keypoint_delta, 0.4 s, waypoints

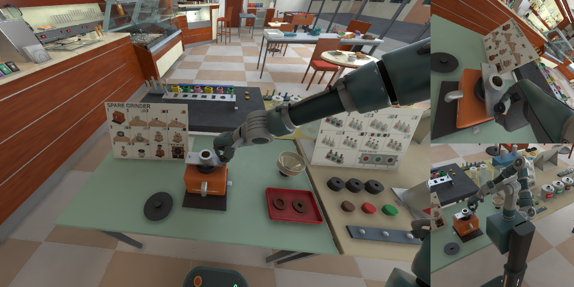R 30 436 346, 0 100 -1, -73 1 69, 9, tips 16 31 124, 16 65 125, 6 45 63, -10 43 56, -22 41 51. Base. Head 6 46. Camera 637, 0 72 69, 100 0 0

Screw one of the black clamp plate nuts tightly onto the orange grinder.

R501501500487500502510500497t502517494i502482494m500499500r500500500l500500500 B500500500
